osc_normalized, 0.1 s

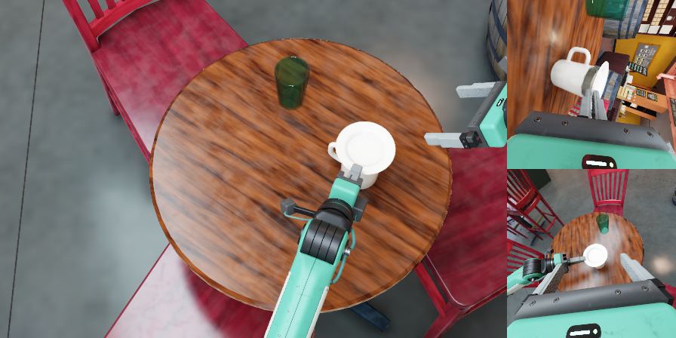R 451 -390 1073, 74 11 -66, 4 -99 -11, 110. L 558 -302 856, 22 -89 -41, 8 -40 91, 4. Camera 322 286 2180, 28 -32 -90, -80 -60 -3

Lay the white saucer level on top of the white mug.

[0.000, 0.000, 0.000, 0.000, 0.000, 0.000, -1.00, 0.003, 0.005, -0.018, 0.000, 0.000, 0.000, 1.00]
